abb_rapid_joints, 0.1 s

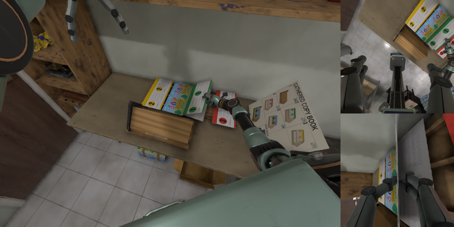R joints 17 29 57 85 -32 91, 670 -440 103, 85 22 -47, -33 -46 -82, 0, tips 0 -6 144, 12 7 146, -12 6 146. L joints 114 -18 2 8 -115 110, 622 40 589, 0 0 -100, 0 -100 0, 126, tips 0 75 145, 12 -74 147, -12 -74 147. Torso joints 857. Base. Camera 127 -25 771, 58 -19 -79, -31 -95 0
T_ROB_R: MoveAbsJ [16.7,29.3,57.2,85.0,-32.4,91.5], vmax, fine, tool0;
T_ROB_R: g_MoveTo 0.0;
T_ROB_R: Set_thumb [0.0,-5.9,144.2];
T_ROB_R: Set_index [11.5,6.9,145.8];
T_ROB_R: Set_middle [-11.5,5.9,145.6];
T_ROB_L: MoveAbsJ [114.4,-18.0,1.7,8.0,-114.9,110.0], vmax, fine, tool0;
T_ROB_L: g_MoveTo 126.1;
T_ROB_L: Set_thumb [0.0,75.1,145.4];
T_ROB_L: Set_index [11.5,-74.1,146.5];
T_ROB_L: Set_middle [-11.5,-74.1,146.5];
Set_torso [857.0];
Set_base [0.0,0.0,0.0];

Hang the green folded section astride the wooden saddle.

T_ROB_R: MoveAbsJ [13.6,32.8,65.0,84.0,-33.1,99.5], vmax, fine, tool0;
T_ROB_R: Set_thumb [0.0,23.4,124.2];
T_ROB_R: Set_index [11.5,-17.2,132.2];
T_ROB_R: Set_middle [-11.5,-18.0,132.4];
T_ROB_L: MoveAbsJ [114.7,-18.0,1.2,8.1,-114.6,110.0], vmax, fine, tool0;
Set_base [0.0,-0.2,0.0];
